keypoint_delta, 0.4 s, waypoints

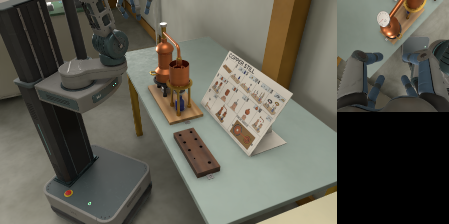R -164 391 1286, 5 100 7, -96 7 -29, 75, tips 0 -47 157, 47 0 158, 0 47 157, -47 0 158. Base. Camera 1534, -3 60 80, 100 4 0

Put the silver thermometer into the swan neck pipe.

done
